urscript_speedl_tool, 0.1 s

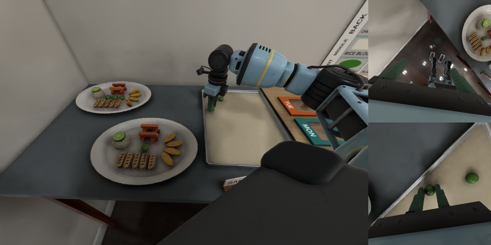R 122 389 483, 0 100 0, 56 0 83, 28. L -352 113 1, 1 100 0, 85 0 53, 110. Base. Head -32 45. Camera 423, 0 71 70, 100 0 0

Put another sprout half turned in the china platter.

speedl(in_tool([0.047, -0.092, -0.147, -0.04, -0.05, -0.52]), a=5) # right
rq_move(194) # right
speedl(in_tool([0.000, 0.000, 0.000, 0.00, 0.00, 0.00]), a=5) # left
rq_move(0) # left
set_base([0.000, 0.000, 0.00])
set_head([0.00, 0.00])
